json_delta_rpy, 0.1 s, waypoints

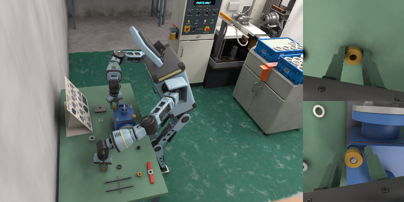R 455 102 176, 0 0 -100, -97 -26 0, 38. L 596 514 19, 1 0 -100, 96 -27 1, 28. Base. Camera 649 1460 1357, -26 -73 -63, -96 28 8

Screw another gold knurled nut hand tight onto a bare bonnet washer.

{"right": {"position": {"x": 0.3, "y": 0.2, "z": 0.0}, "rotation": {"roll": 0.2, "pitch": 0.5, "yaw": 28.6}, "grip": 0.35}, "left": {"position": {"x": 0.0, "y": -0.2, "z": -0.7}, "rotation": {"roll": -0.3, "pitch": 0.1, "yaw": -0.2}, "grip": 0.00}, "base": {"forward": 0.4, "left": 0.5, "turn_left": 0.0}}
